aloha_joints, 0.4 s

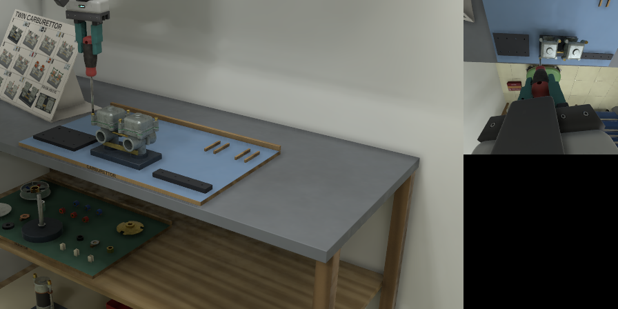R joints -78 82 88 136 -86 -97 -70, 594 63 299, 0 0 -100, 21 -98 0, 31. Torso joints 592. Base. Camera -581 -1080 705, 78 48 -39, 53 -85 2
[-1.362, 1.439, 1.531, 2.373, -1.509, -1.698, -1.216, 0.33, 0.592, 0.000, 0.000, 0.000]

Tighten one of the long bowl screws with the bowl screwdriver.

[-1.360, 1.428, 1.534, 2.381, -1.494, -1.705, -0.270, 0.23, 0.594, 0.000, 0.000, 0.000]
